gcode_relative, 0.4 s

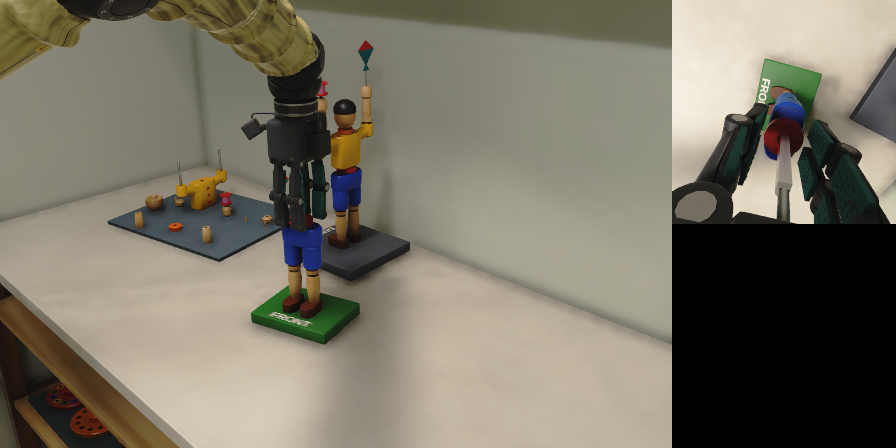R 655 -521 189, 0 0 -100, 100 -3 0, 43. Base. Camera -172 -1106 598, 78 49 -39, 52 -85 -3

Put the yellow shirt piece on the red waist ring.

G91 G1 X0.3 Y0.5 Z10.3 A0.0 B0.0 C0.0 S42.0
